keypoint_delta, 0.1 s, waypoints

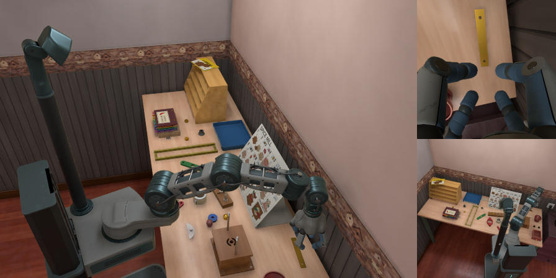R 374 1044 754, 8 100 0, 71 -6 -70, 44, tips 0 -31 157, 31 0 157, 0 32 157, -32 0 157. Base. Camera 1184, 1 61 79, 100 -1 0

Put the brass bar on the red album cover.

R503506520494499494492501504t500501500i500500500m500500500r500500500 B500500500
